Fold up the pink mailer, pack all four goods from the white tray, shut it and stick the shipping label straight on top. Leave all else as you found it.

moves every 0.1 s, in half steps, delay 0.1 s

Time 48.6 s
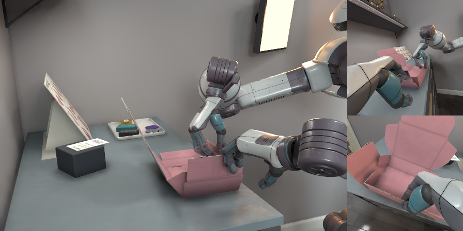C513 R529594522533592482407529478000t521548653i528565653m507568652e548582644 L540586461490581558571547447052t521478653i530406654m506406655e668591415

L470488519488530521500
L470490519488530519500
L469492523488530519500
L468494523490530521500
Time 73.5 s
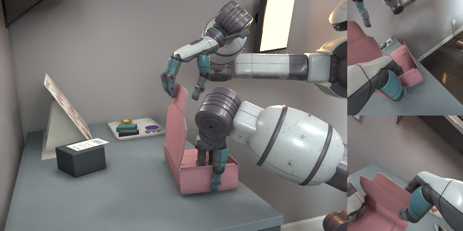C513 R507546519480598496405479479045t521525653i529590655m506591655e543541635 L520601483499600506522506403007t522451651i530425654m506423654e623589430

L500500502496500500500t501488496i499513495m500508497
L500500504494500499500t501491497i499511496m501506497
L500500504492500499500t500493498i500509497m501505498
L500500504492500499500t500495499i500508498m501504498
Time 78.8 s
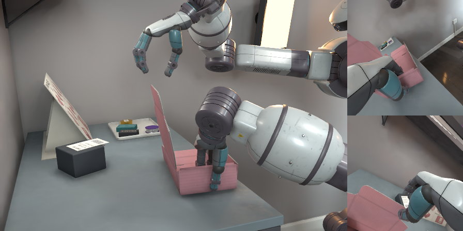C513 R489527522479598497403479486045t521525653i530590654m506590655e544530630 L520601483499600505524505403004t521450651i529428653m506425653e624588430

R502530581481494492500 L512498497500478500500
R493546592475490489500
R488556595473488489500 L502502500500496500500
R477566584469488489500
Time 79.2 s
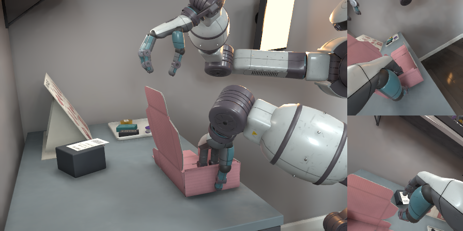C513 R490531538483597485403481484045t521525653i530590654m506590655e545539651 L523600482498600505537505407004t521450651i529428653m506425653e629588427

R467576563467488489500e528594595
R454586534469488489500e527590567
R445590510471488491500e522586538
R438592496471490491500e518582518
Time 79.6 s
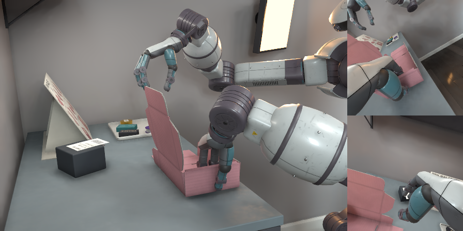C513 R485544551491593465403483480045t521525653i530590654m506590655e550559671 L523600482498600505537505407004t521450651i529428653m506425653e629589427

R436592493473492491500
R439590492473490491500
R441590490473490493500
R446580493477492494500
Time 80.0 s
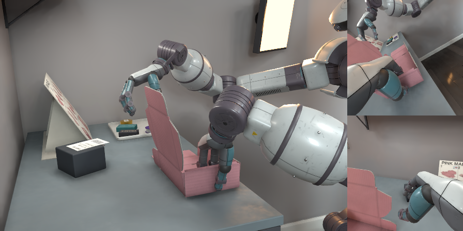C513 R473562549501585447404486475045t521525653i530590654m506590655e554575672 L523600482498600505537505407004t521450651i529428653m506425653e629589427

R456564494481494494500
R477536494488498497500
R492514497
R500498500
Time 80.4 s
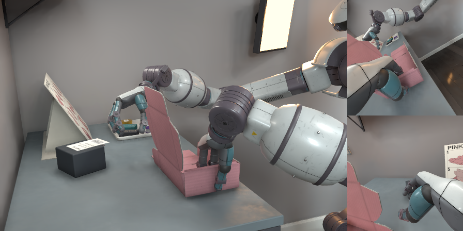C513 R463578547509575434405487472045t521525653i530590654m506590655e556586669 L523601482498600505537505407004t521450651i529428653m506425653e629589427

hold
R500504498t500502500m500497500 L500502500
R501514492498500500500t500505500i499496501m500494500 L500512500
R502524484496498500500t500505500 L500518500
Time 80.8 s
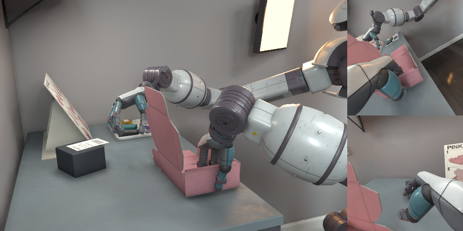C513 R463578547509574434405486472045t521525653i530590654m506590655e556586669 L523601482498600505537505407004t521450651i529428653m506425653e629589427

R502534478496496500500t500505500i500496500m500494500e503516492 L500514500
R500538476494498497500t500504500i500494500m500494500
R499542474494498497500t500504500i500493500m500494500 L498510500500500500500
R501544472494496499500t500504500m500494500
